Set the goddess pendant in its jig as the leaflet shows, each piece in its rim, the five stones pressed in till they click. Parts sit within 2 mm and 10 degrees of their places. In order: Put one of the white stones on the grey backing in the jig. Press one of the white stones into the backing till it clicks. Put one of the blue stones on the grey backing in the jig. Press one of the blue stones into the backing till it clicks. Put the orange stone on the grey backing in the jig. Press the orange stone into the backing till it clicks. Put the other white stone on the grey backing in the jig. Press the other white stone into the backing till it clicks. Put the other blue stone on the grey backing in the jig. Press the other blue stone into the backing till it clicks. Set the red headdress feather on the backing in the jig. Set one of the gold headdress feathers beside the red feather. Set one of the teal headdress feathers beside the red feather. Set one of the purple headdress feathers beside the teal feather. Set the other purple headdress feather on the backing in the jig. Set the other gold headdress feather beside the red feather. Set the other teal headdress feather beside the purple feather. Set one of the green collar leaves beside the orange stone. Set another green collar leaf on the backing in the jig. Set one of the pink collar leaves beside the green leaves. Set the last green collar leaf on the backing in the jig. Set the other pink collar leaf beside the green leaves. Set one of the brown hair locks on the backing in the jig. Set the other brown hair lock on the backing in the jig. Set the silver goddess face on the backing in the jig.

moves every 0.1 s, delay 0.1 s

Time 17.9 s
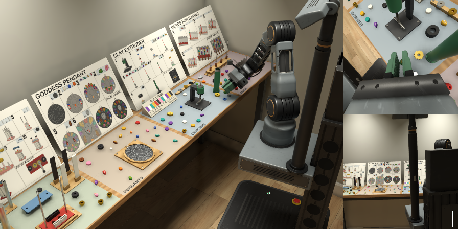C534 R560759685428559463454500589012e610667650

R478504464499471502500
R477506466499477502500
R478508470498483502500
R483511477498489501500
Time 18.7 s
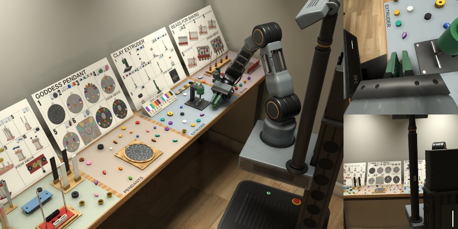C534 R547767666449556435422500562012e598671654

hold
hold
hold
R500502501
R500505501
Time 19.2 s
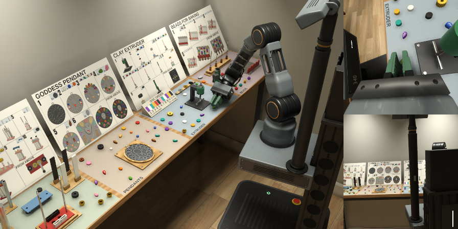C534 R547767666449556435421501562012e597671655

R500505500
R500502500500500501510
R500501500
R500501500500500500500
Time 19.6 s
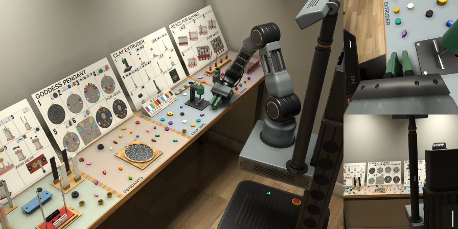C534 R547769666448555435421500562013e597672656

R500500500
hold
hold
hold
R500496500
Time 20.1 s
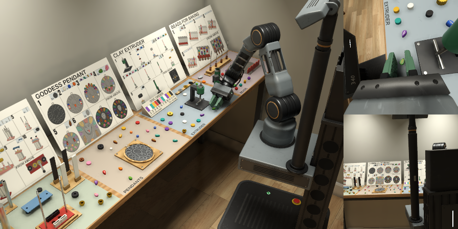C534 R547769666449555435421500562022e597672656

R500492500
R502486502501500499500
R506480506501501499500
R513479515502505498500
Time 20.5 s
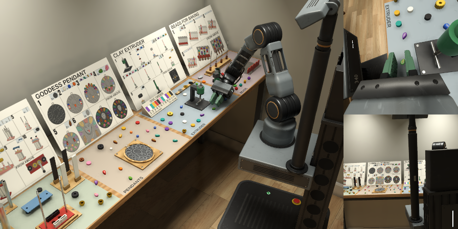C534 R549762668448557436422500563022e599669652

R520482524503509497507
R524489531504512496500
R525496535504516496500
R525501538504519495500
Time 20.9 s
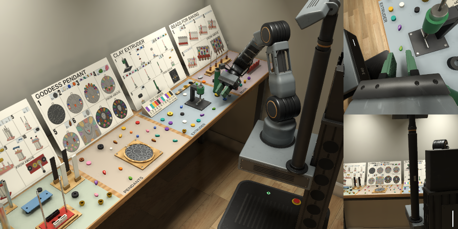C534 R558758679441562449434500575029e607667649

R524503539504522495500
R521503540504525494500
R519502540503526493500
R515501542503529493500
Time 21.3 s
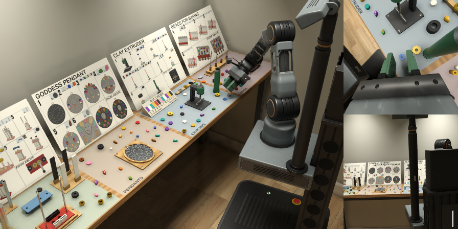C534 R568759699433571478469500595029e612666649

R511501545502532492500
R505501546501534492500
R500501546501534492500
R492501545500533492500
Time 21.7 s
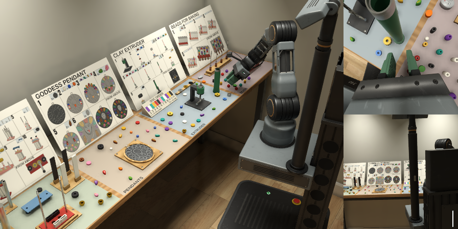C534 R570759716437577507512500599029e612666649

R484500543499531493500
R476502536499526495500
R471505527500520497500
R472509516501513499500
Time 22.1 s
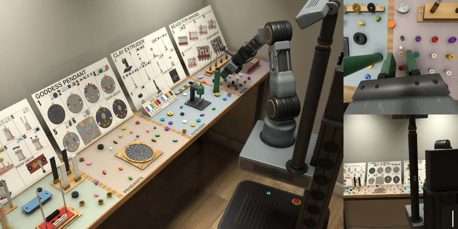C534 R561760731450582527548500588029e606668653

R478512508501507500500
R487512503
R495510502
R499506501
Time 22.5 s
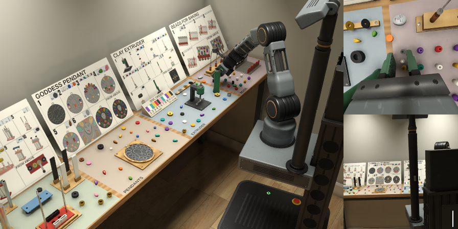C534 R555764733452582531553500585029e603671656

R500504500
hold
R500501500
hold
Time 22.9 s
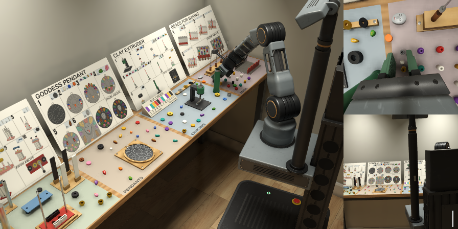C534 R555766733452582531553499585029e603671657

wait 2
R500504499499500500492
R500508498
R500509499
R500508500
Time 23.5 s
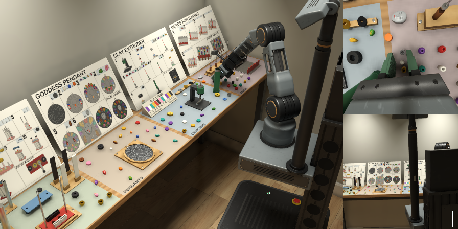C534 R555768733452582530553500585029e602672658

R500506500
hold
hold
R500500500500500500489
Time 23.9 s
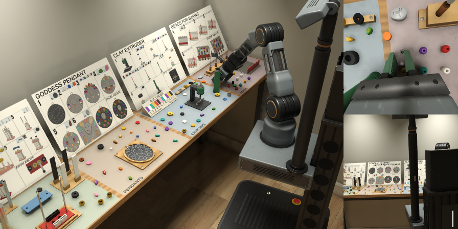C534 R555770733452582530553500585021e602673659

hold
hold
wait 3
R500496500
R500491500
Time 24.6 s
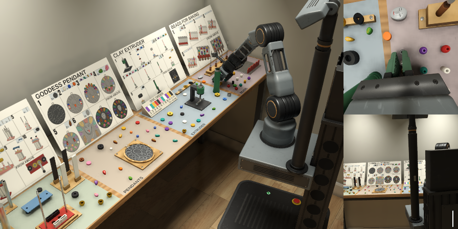C534 R555770733452582530553500585011e602672659

R500482500
R500474500
R500466500
R500463500
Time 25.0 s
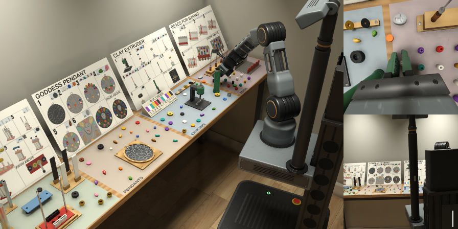C534 R555761733452582530553500585011e604669653

R500461500
R500461501
R500465501
R500470501
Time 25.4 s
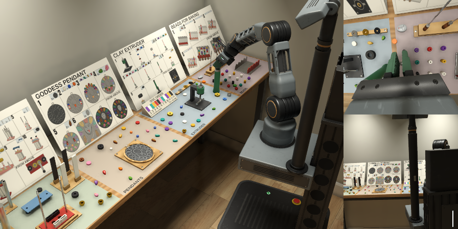C534 R555744733451582530553500585011e607666646

R500479500
R500487500
R500494500
hold
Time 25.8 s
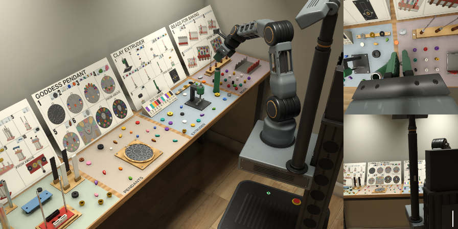C534 R555736733451582530553500585011e607665644

R500500500
hold
B500500501
B501500504
B502500511
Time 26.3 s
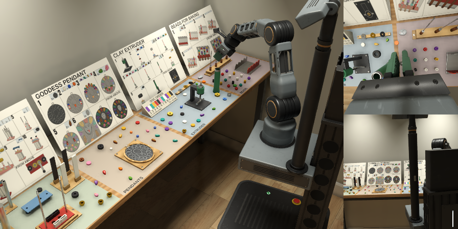C534 R554736732451582530553500585011e607665644

B502500519
B503500528
B505500535
R499500500 B506500542
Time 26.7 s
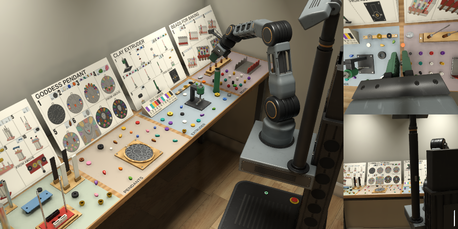C534 R544736727449582526546500589011e604665643

R499500499 B507500548
B508500555
B508500560
B509501566
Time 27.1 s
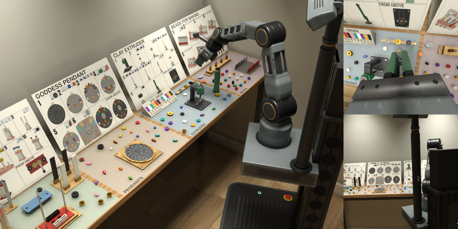C534 R524736713446582518532500595011e596665639

B510501570
R499500500 B511501575
B511501578
R500500499 B511501581
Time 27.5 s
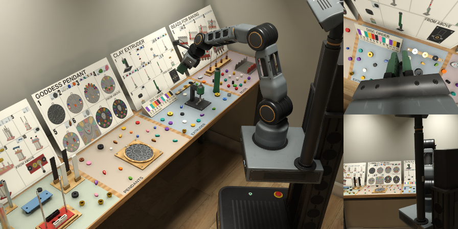C534 R500736689443582506510500599011e587665632

B512501584
B512501586
B512501586
B512501586
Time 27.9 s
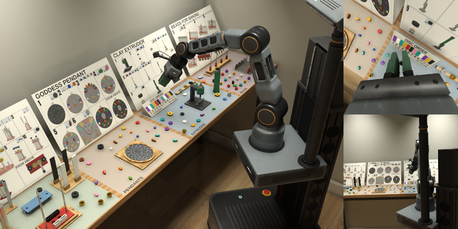C534 R481736655444582491485500599011e578665622

B512501585
B511501583
B511501580
B511501577
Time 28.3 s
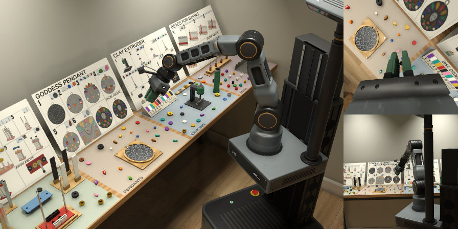C534 R470736618447582478461500592011e573665611

B511501574
B510501570
B509501564
B508501558
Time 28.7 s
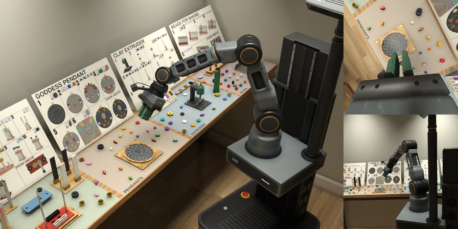C534 R468736582454582466441500581011e570665600

B507501553
R500500501 B506501547
B506501539
B505501532
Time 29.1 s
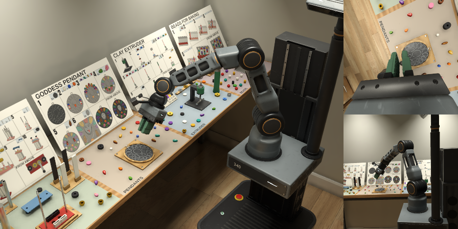C534 R471736564458582461432500573011e570665592

R499500500 B503501524
B502501517
R500500502 B501501510
R500500501
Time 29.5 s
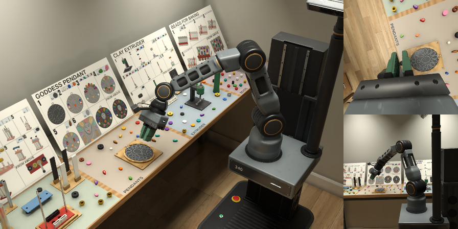C534 R472736556461582459428500569011e570665590

hold
hold
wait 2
R500503500 B500500500
R500507501
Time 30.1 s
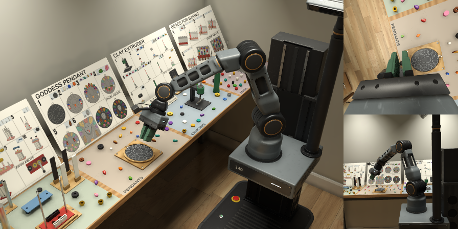C534 R472736556461582458428500569011e570665590

R500513506500499500500
R500519513500498500500
R500527526500496500500
R500534537500495500500
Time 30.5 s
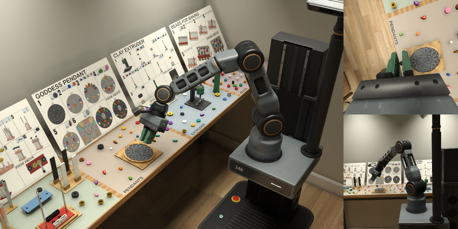C534 R472743560462582458426500567011e566666591

R500536543499494500500
R500535541499494500500
R500529531500496500500
R500523520501497500500
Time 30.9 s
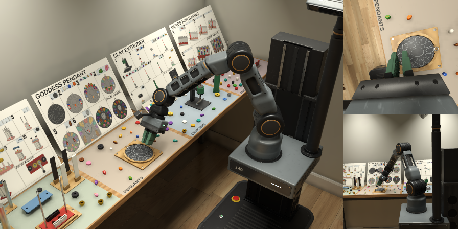C534 R472758577465582454421501561011e558670597

R500516509
R500510503
hold
R500501499
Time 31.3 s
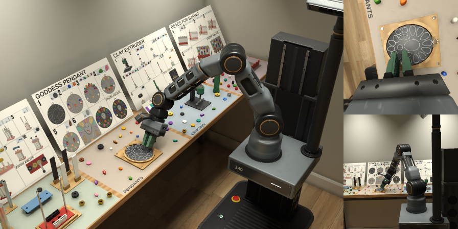C534 R472764581466582454420500560011e556671598

hold
hold
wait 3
R500502501
R499504502499500501500
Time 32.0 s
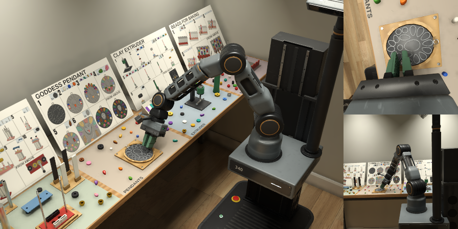C534 R472764581466582454420500560011e555672598

R499505501
R500504500
R500504500
R500503500500500500503
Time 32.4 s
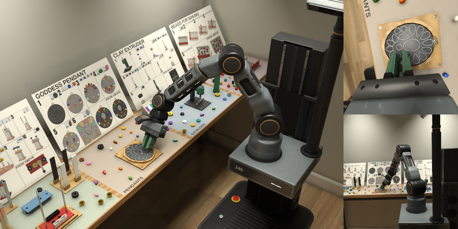C534 R472766581465581453420500560011e554672598

hold
hold
hold
hold
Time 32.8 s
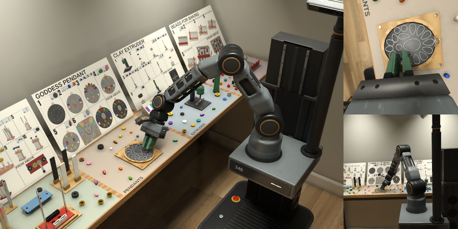C534 R471766581465581453420500560014e554672598

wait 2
R500496500
R500493500501500498486
R500494500508500493500
R501499500516500487500
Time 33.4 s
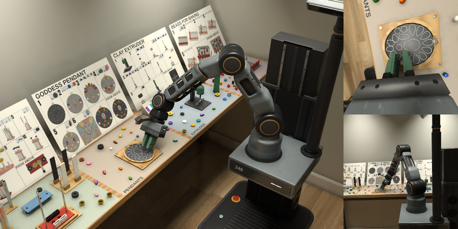C534 R472764581467583455420501560014e555672597

R501503500523499482500
R501506502527500480500
R500507503526501482500
R500507503520500487500
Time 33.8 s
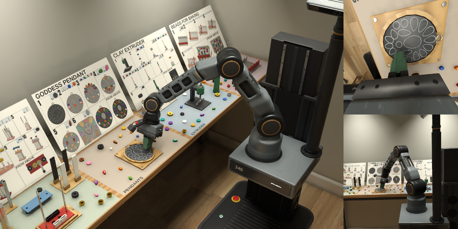C534 R472766581494599490420501560000e549676591

R501507501511500493500
R501508500
R501509500500500499500
R501512500
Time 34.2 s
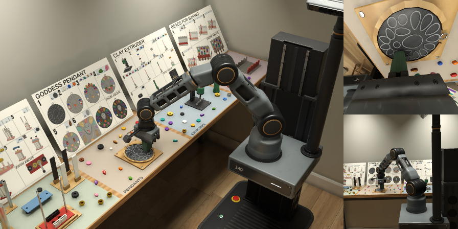C534 R472768582499600500420499560000e546678589

R501513500
hold
hold
R501507500
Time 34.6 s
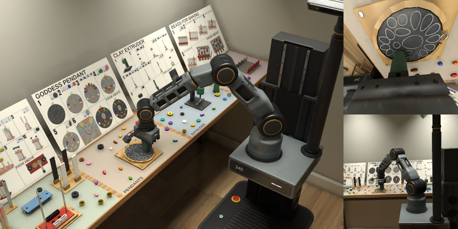C534 R472768582500600500420500560000e546679589

R501501500
R500491500
R500481500499500500528
R501480503498499501500
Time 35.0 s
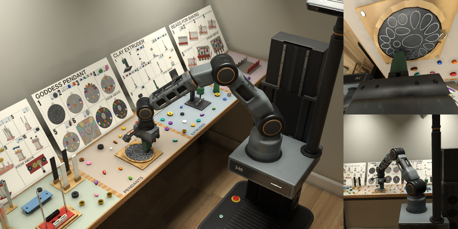C534 R472764582501600500420501560000e547677590

R501487507497497502500
R502493515494494504500
R503497523491491506500
R505497531488488507500
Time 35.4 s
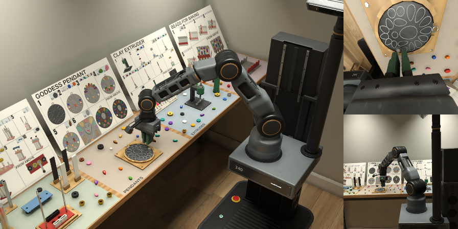C534 R473761588495599491415501553018e551674594

R506498536486485508500
R506497538485485507500
R506498539485485506500
R505498539484485506500
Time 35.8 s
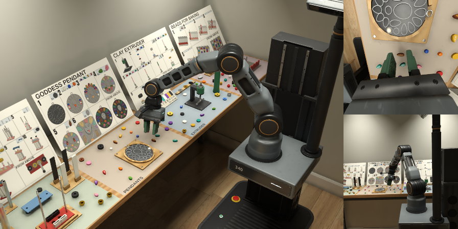C534 R475759604490594468406501533028e554673604

R506498538484485505500
R506501535486486503500
R505505530488488502500
R503511522491491501500
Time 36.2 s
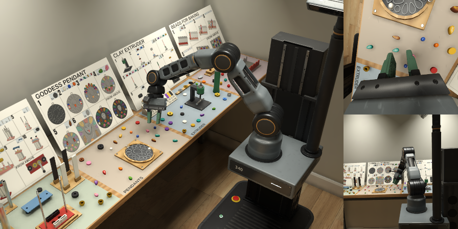C534 R477760619493585447401500513028e550679615

R502514513494495501500
R501513505
R500509502
R500506500
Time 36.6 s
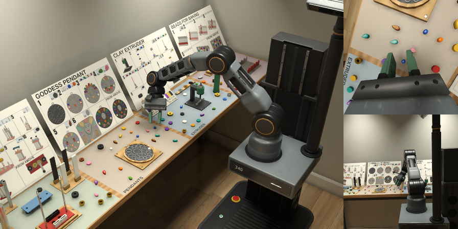C534 R478765623495582443400500509028e547683619

R500503500
R500502500500499500500
hold
R500500500500500500500
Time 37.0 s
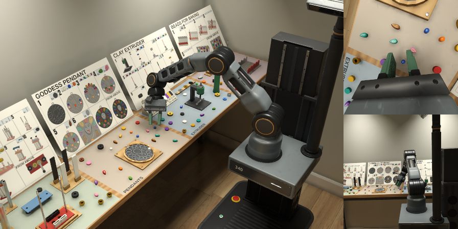C534 R478766623496582443400500508028e546684619

hold
R500500500
hold
R500501500500500500492
R499504500
R498508500
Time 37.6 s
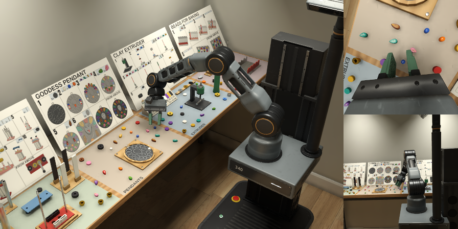C534 R478767623495582443400500508028e546684619

R499508500
R500507500
R500505500
R500503500
